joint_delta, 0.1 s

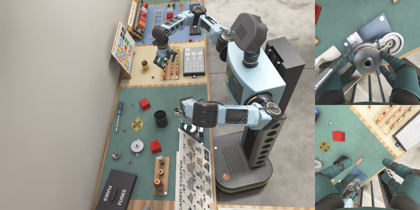R joints 99 79 -83 118 -81 103 11, 393 -329 1082, 0 0 -100, -86 -50 0, 59, tips 19 -38 120, 19 38 121, -19 38 120, -19 -38 120. L joints 117 3 -133 112 -72 44 -48, 349 10 890, -1 0 -100, -75 -66 1, 55, tips 19 36 130, 19 -35 131, -19 -36 131, -19 37 131. Torso joints 726. Base. Camera 473 735 2124, 2 -60 -80, -97 18 -16

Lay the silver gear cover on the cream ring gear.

R500500500500500500500499t500500500i500500500m500500500r500501500 L500500500500500500500504t500501500i500497500m500498500r500502500 B500500500
